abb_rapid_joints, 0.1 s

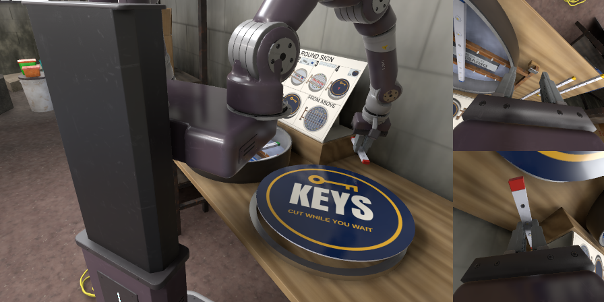R joints 30 33 59 55 35 25 -81, 488 -377 116, 29 11 -95, -34 94 0, 17. L joints 22 -9 92 77 85 10 -110, 382 276 136, 35 -4 -93, 9 100 -1, 50. Torso joints 874. Base. Camera -457 -403 530, 78 43 -46, 49 -87 2
T_ROB_R: MoveAbsJ [30.3,33.4,58.9,55.2,34.6,24.9,-81.0], vmax, fine, tool0;
T_ROB_R: g_MoveTo 16.8;
T_ROB_L: MoveAbsJ [21.8,-9.2,92.3,77.4,85.2,9.8,-110.2], vmax, fine, tool0;
T_ROB_L: g_MoveTo 49.9;
Set_torso [874.2];
Set_base [0.0,0.0,0.0];

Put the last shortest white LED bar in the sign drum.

T_ROB_R: MoveAbsJ [27.7,25.7,62.0,63.5,36.6,18.3,-71.7], vmax, fine, tool0;
T_ROB_R: g_MoveTo 0.0;
T_ROB_L: MoveAbsJ [30.1,-5.2,89.1,75.9,81.6,10.6,-109.8], vmax, fine, tool0;
